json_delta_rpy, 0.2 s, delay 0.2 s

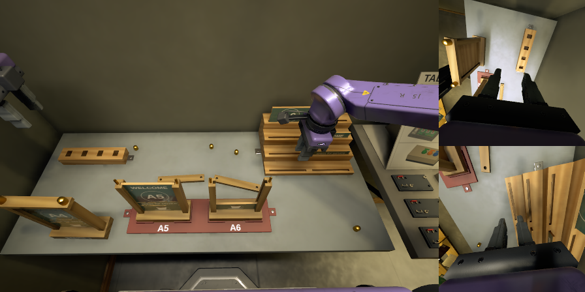R 468 -250 133, -1 1 -100, 100 0 -1, 24. L 472 429 301, 0 0 -100, 100 0 0, 46. Head -1 54. Camera 123 -1 656, 58 -1 -81, -2 -100 0

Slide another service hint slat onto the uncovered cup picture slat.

{"right": {"position": {"x": 5.8, "y": -34.1, "z": -8.7}, "rotation": {"roll": -0.1, "pitch": -0.5, "yaw": -0.5}}}
